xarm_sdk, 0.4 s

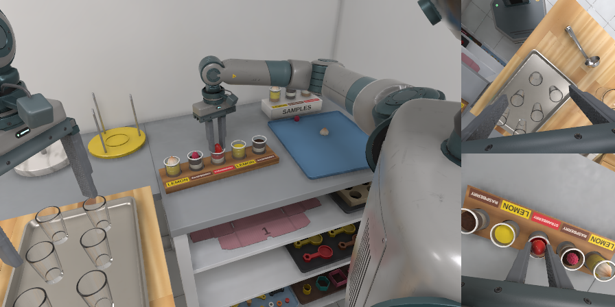R 564 -471 84, 0 0 -100, 56 83 0, 29. L 551 112 315, 0 0 -100, 0 100 0, 128. Base. Camera 182 308 637, 33 -76 -56, -93 -37 -4
right.set_servo_cartesian([564.3, -471.3, 84.4, -180.0, 0.3, 145.9])
right.set_gripper_position(195)
left.set_servo_cartesian([551.2, 112.4, 314.8, 179.9, 0.0, -180.0])
left.set_gripper_position(850)
base.move(0.0, 0.0, 0.0)

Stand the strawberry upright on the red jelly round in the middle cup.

right.set_servo_cartesian([564.7, -470.7, 84.6, -180.0, 0.3, 145.9])
right.set_gripper_position(294)
left.set_servo_cartesian([551.3, 112.4, 314.8, 180.0, 0.0, -180.0])
